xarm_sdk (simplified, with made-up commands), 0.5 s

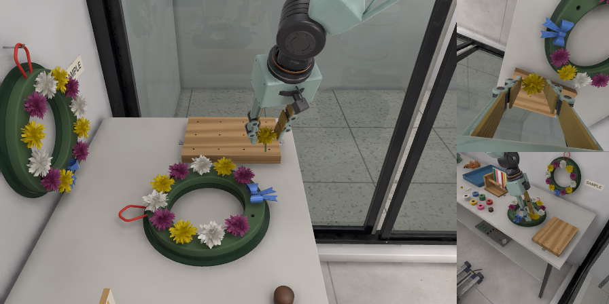R 731 -538 129, 11 -38 -92, 96 26 0, 57. Base. Camera 812 238 655, 2 -80 -61, -100 -2 -1
arm.set_servo_cartesian([730.9, -537.7, 129.3, 179.8, 23.4, 105.3])
arm.set_gripper_position(276)
base.move(0.0, 0.0, 0.0)

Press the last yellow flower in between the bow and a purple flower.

arm.set_servo_cartesian([758.6, -417.5, 128.7, 179.9, 23.1, 87.2])
arm.set_gripper_position(275)
base.move(-0.1, 0.0, 0.0)
